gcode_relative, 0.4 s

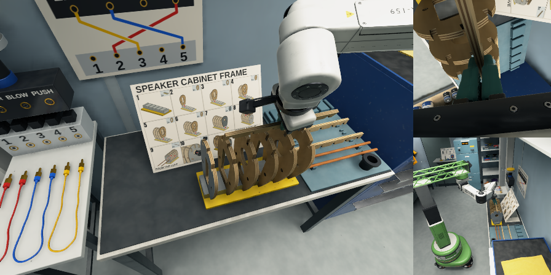R 612 -236 269, 13 -45 -89, 83 -45 34, 8. Base. Head -44 50. Camera 498 141 623, 46 -45 -77, -69 -72 0

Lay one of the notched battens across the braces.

G91 G1 X0.1 Y0.3 Z0.0 A0.0 B0.0 C0.0 S0.0
M100 (base) 30.9 47.6 -0.5
